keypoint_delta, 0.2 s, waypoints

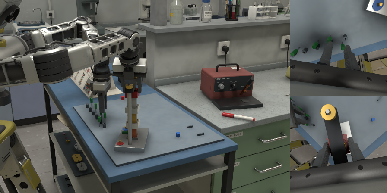R -45 384 1127, 5 92 38, 99 0 -12, 44. L -171 518 1274, 0 100 -1, -12 -1 -99, 28. Base. Camera 607, 0 34 94, 100 0 0

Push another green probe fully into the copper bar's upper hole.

R500506501508500497491500499 L512496527462498506461497506 B500500500
